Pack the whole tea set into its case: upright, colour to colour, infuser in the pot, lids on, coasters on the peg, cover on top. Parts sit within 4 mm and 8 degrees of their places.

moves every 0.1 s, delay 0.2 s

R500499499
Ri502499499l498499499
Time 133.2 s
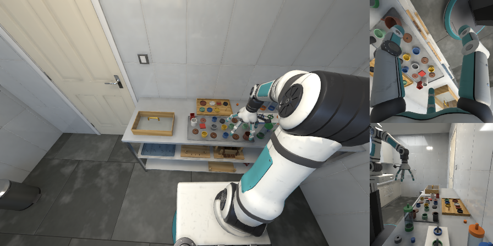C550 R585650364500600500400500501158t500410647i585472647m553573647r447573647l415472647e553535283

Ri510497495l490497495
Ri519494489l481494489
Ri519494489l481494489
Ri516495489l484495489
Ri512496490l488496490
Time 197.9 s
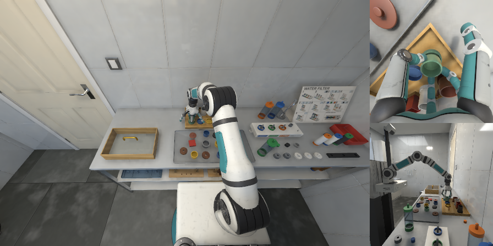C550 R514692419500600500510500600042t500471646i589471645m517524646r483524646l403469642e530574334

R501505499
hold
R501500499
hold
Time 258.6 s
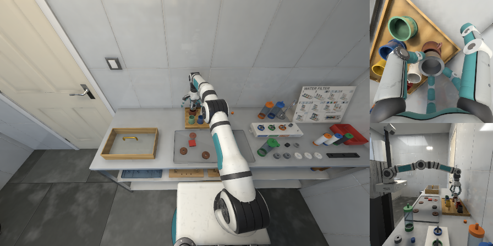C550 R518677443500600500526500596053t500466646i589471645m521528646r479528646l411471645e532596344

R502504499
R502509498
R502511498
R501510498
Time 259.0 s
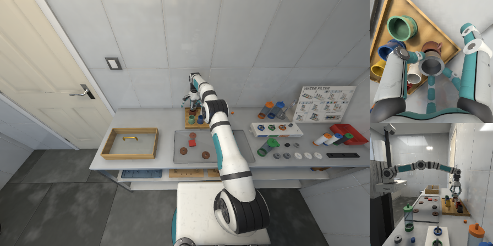C550 R518678444500600500526500596053t500466646i589471645m520529646r480528646l411471645e532597344

R501511499
R501512499
R501512499
R501511498
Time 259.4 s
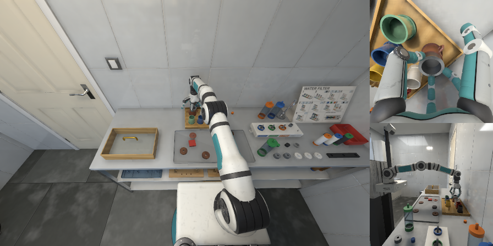C550 R518684443500600500526500596053t500466646i589471645m520529646r480528646l411471645e532599344

R501508498
R501503499
R501500499
hold
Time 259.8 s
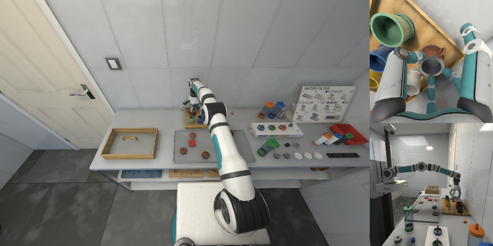C550 R518688443500600500526500596053t500466645i589471645m520529646r480528646l411471645e531601345

hold
Rt500507498m495494498r505495498
Rt500500501m500499500r500499500
Rt500499500m500501500r500501500
Rm500501500r500501500
Rt500500499m500501500r500501500
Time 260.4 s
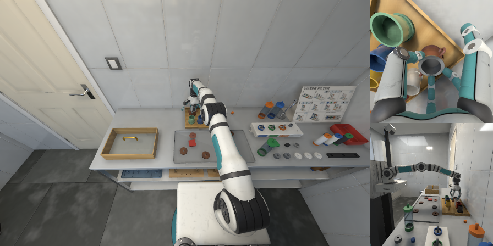C550 R518688444500600500526500596055t500464646i589471645m521529646r479528647l411471645e531602345

Rt500499500i502499499m501501500r499501500l498500499
Rt500496500m503503500r497504500
Rt500496500m503504500
Ri502499499m502502500l498499499
Ri511497494m501501500l489496493
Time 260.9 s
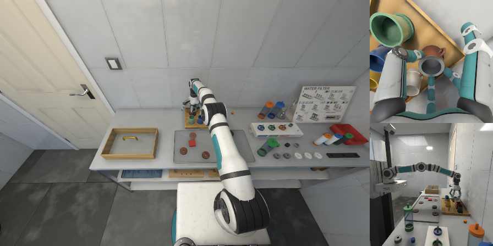C550 R518689443500600500526500596061t500462646i590471644m522531646r477531647l410471645e532602345

Ri513496492l485495491
Rt500499501i516495489l485495490
Ri513495490l487496490
Ri510497493l492497493
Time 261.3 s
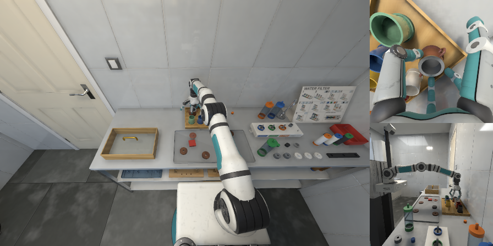C550 R518689443500600500526500596065t500460646i600468639m524533646r476533647l398467638e532602345

R501494498i506498495l494498495
R501485497
R501481493i501500499
R500486487i503499497
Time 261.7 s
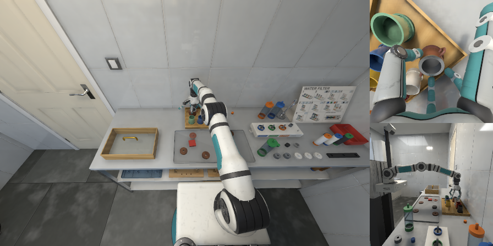C550 R518687443500600500526500596066t500459647i612464630m524533646r476533647l388464630e532601345

R500490481t500504500i503499497m498498500r502497500
R500492474t500508500i503499497m496495500r504494500
R500493469500501500500t500510500m494492500r506492500
R500494463t500511500m494491500r507490500
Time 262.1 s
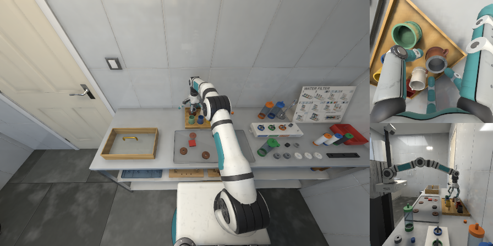C550 R518682437500600500527500596063t500460647i610464632m523532646r476532647l387463629e532590341

R500495458t500511500m493490500r507490500
R500496454m493490500r507491500
R500499452499501500500t500506500m497496500r503495500
R500501450t500504500m497496500r503496500
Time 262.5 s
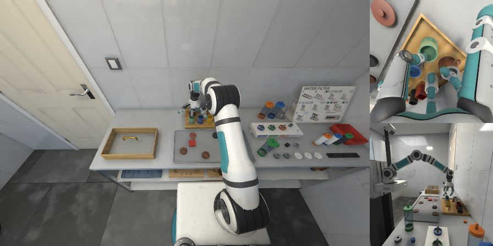C550 R517680421500600501527499596038t500474647i610464632m516523647r484522647l387463629e532572333

R499505449t500505498i502499498m498498498r502497498
R499509450t500502500m499499500r501498500
R500515454i503499497m499499500
R500520460500501500500
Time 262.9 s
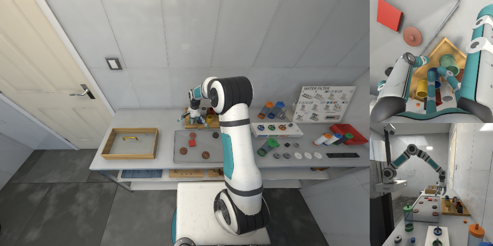C550 R516682400500600500528500596026t500479646i610464632m512518646r487517646l387463629e531558322

R500521471
R500517483
R501512493499500501500
R501507497
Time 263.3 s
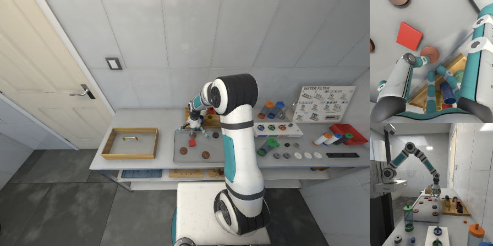C550 R515690385500600501529499596026t500479647i611464631m512517646r487517647l387463629e531553317

hold
R501500499
hold
hold
hold
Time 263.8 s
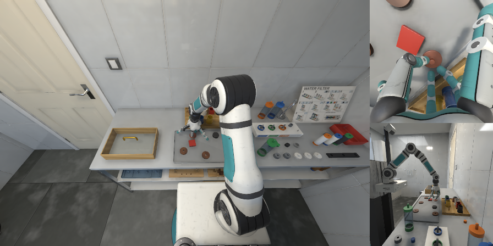C550 R515693384500600500529500596025t500479647i611464631m512517646r487517647l387463629e530554318

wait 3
R500504500
R500509500
R500510499
R500508499
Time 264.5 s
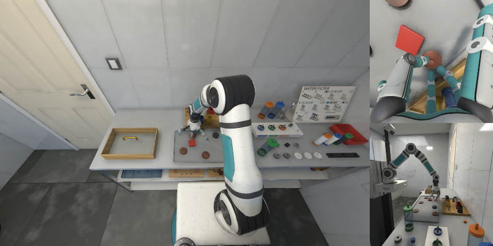C550 R515694385500600500529500596025t500479647i611464631m512517646r487517647l387463629e530555318

R501505499
R501504499
hold
hold
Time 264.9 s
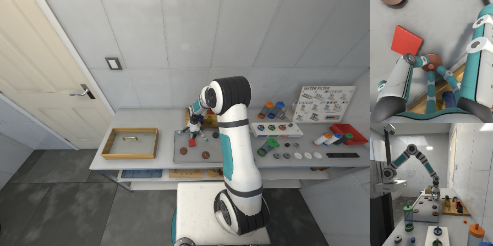C550 R515698384500600500529500596025t500479647i611464631m512517646r487517647l387463629e530557320

Rt500502500m499499500r502499500
Rt500506500m498496500r504496500
hold
Rt500506500m497496500r503495500
Rt500506500m497496500r503495500
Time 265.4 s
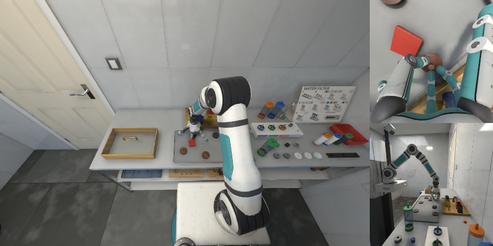C550 R515698384500600500529500596020t500483647i611464631m511516647r489515647l387463629e529557321

Rt500506500m497496500r503495500
Rt500501500m497496500r501499500
Rt500500499m497495500r500500499
Rt500506497i502500498m498497498r503495497
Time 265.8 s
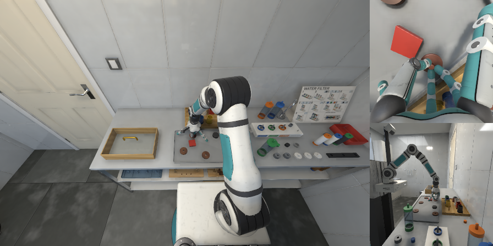C550 R515698385500600500529500596011t500487648i611464631m508512647r492511648l387463629e529557321

Rt500513493i499500501m495494495r507491494l502501502
Rt500519489i496501503m493490491r510487491l505502505
Ri494502505l507502506
Rt500513492i493502506m494492494r507489493l507502506
Rt500513493i494502505l506502505
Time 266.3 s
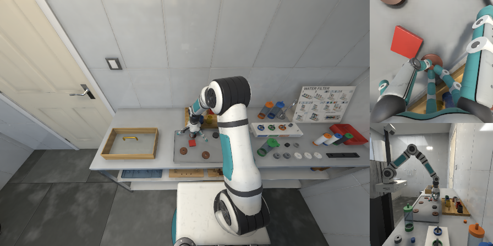C550 R515698384500600500529500596008t500489647i608465633m507510646r492511647l390465632e529557321

Ri494502505l506502505
hold
R501498500
R501488502
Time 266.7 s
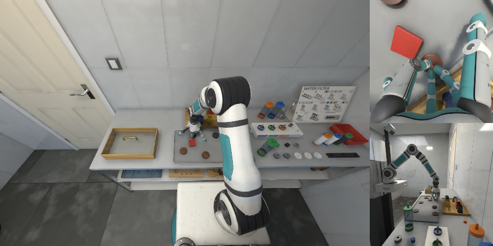C550 R515698384500600500529500596009t500489647i601467639m508510646r492511647l397467638e529557321

R501475506
R501466516500501500500
R502463528
R502467539500501500500
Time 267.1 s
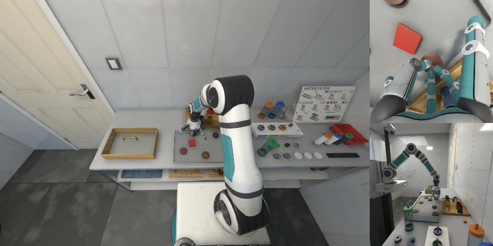C550 R515691387500600500529500596009t500489647i600468640m507510646r492511647l399467639e530555319

R502474547500501500500t500515492m493491494r507487493l501500501
R503483551500502500500t500516490m492490492r508486491
R503491552t500518489m491488491r509485490
R503496551501502500500r510485490
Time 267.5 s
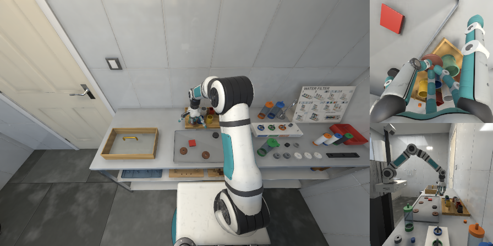C550 R516679405500600499531501595009t500489647i600468640m507511646r492511647l399467640e531557321

R503499550m492488492
R503500546501501500500
R502500541501501500500
R501500535501501500500
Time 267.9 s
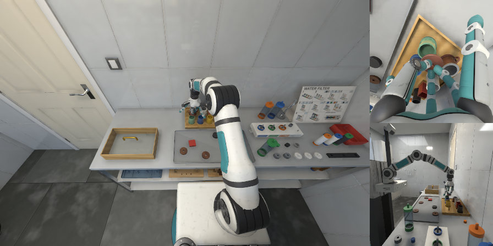C550 R517678427500600499533501594008t500489647i600468640m507511646r492511647l402468641e532572333

R501501528501501500500
R502501518
R502500510
R501499505
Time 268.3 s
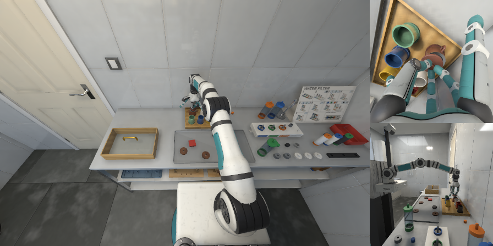C550 R518679441500600499535501594008t500489647i600468640m507511646r492511647l402468641e532591342

R501500502
hold
Rt500514491m493490493r508486491
Rt500512493m494492494r507488492
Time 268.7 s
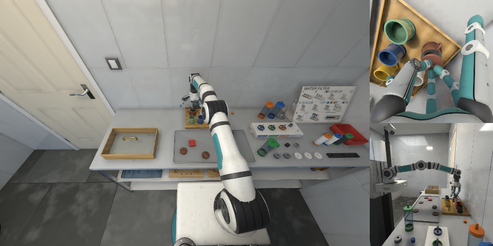C550 R518679443500600500535500594008t500489647i600468640m507511646r492511647l402468641e532598344

hold
hold
Rr507488493
hold
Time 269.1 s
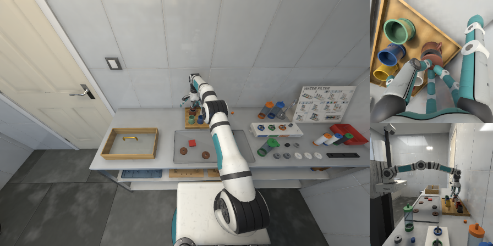C550 R518679443500600500535500594009t500489647i600468640m507511646r492511647l402468641e532598344

hold
R501504498
R501509497
R501511498
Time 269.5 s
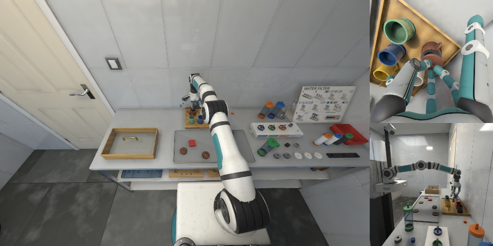C550 R518679444500600500535500594009t500489647i600468640m507511646r492511648l402468641e532598344

R501509499
R501506499
R501503498
hold
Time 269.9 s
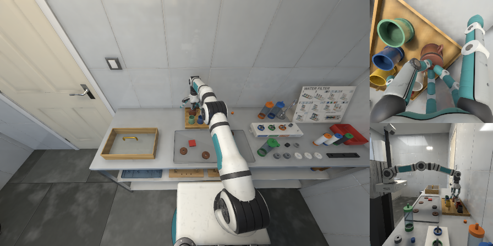C550 R518684443500600500535500594009t500489647i600468640m507511646r492511648l402468641e532599344

Rt499513492r508487491
Rt499515491m492490493r509486490
Rt499516490m492489492r510485489
Rt499517490m491489492
R501498499t499517490r510484490
R501496499t499517490
R501493498
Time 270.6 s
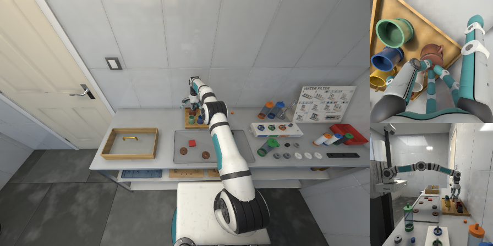C550 R518685443500600500535500594008t500489647i600468640m507510646r492511647l402468641e531600344

R501491498
R501490499
R501491499
R501493499
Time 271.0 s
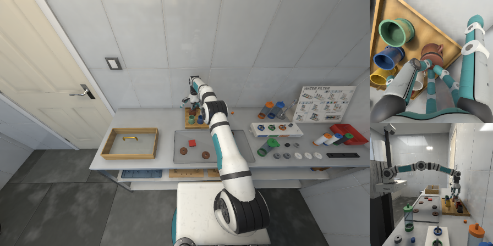C550 R518683443500600500535500594008t500489647i600468640m507510646r492510648l402468641e532598344

hold
hold
hold
hold
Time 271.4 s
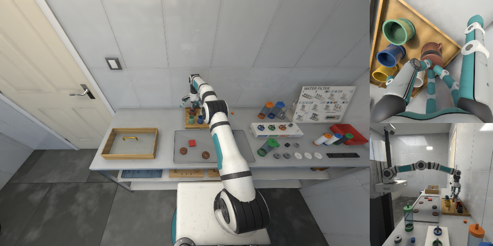C550 R518680443500600500535500594008t500489647i600468640m507510646r492510648l402468641e532598344

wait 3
R502501499
R502503499
R502505499t499517490m492489493r510484488
R501505499
R501506499
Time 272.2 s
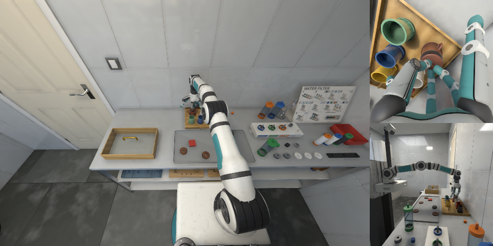C550 R518682443500600500535500594008t500489647i600468640m507510646r492510648l402468641e532598344

R501507499
R501506499t499517489
R501503498t499517489
R501503498t499517489
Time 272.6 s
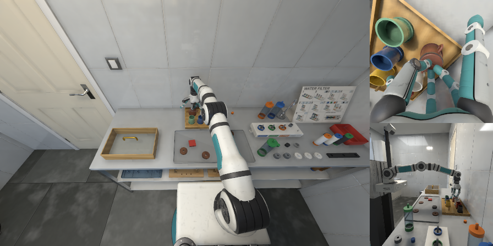C550 R518685444500600500535500594008t500489648i600468640m507510646r492510647l402468641e532600345

Rt499517490
Rt499517490
Rt499517490
Rt499513492m494492494r508488492
R501502498t500505498m498497499r503496498l499500500
R501501498t500499500m500501500r500501500
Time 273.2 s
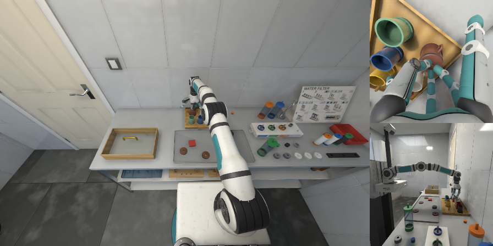C550 R518685444500600500535500594008t500489647i600468640m507510646r492510647l402468641e532601345

hold
R501501498t500499500m501501500r499501500
Rl501500501
R501499498t500499500l500500501
R501491497500501500500t500495499i501500499m503504499r497504499
R501483495t500490499i507498495m505506500r495507499l493498495
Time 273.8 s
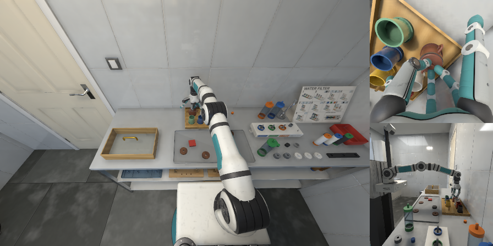C550 R518685444500600500535500594012t500487648i600468640m508512647r491512647l401468641e532600345

R500482489500502500500t500489499m506508500r494509499l494498496
R500488482500504500500t500489500i508497493m507509500r494509500l489496491
R500493475500506500500t500490500i507498494m507510500r494509500l494498495
R500494469500507501500t500490500i507498494m508510500r494509500l494498495
